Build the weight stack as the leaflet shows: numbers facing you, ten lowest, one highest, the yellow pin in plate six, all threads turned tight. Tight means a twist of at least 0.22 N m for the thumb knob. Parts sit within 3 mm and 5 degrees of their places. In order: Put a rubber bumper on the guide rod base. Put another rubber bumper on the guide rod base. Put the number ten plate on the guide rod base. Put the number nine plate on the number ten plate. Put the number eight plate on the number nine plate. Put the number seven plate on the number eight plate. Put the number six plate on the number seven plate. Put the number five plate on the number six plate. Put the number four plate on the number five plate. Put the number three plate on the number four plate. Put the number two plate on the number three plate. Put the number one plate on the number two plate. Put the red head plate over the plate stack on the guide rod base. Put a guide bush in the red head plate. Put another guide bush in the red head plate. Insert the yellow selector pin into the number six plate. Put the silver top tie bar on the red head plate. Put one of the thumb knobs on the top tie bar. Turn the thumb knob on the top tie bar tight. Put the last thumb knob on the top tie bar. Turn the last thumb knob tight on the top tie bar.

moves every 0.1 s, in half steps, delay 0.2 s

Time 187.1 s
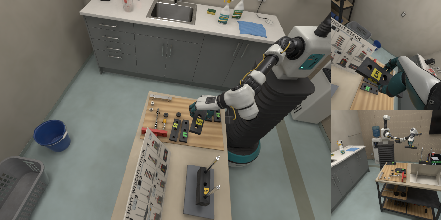C553 R551663360499600509405497531043t515518624i524576625m506576626r490543556l478542551e619654407

B544488531
B540489528
B534491525
B528492521
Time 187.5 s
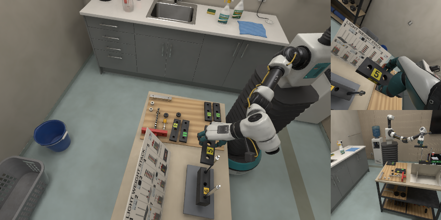C553 R557663326499600509402497522043t515518624i524576625m506576626r490543556l478542551e621654379

B521494515
B513496509
hold
hold
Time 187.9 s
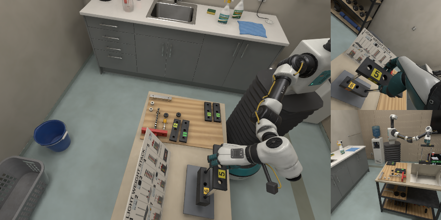C553 R564663306498600509401497516043t515518624i524576625m506576626r490543556l478542551e624654361

hold
Rt500531491
hold
hold
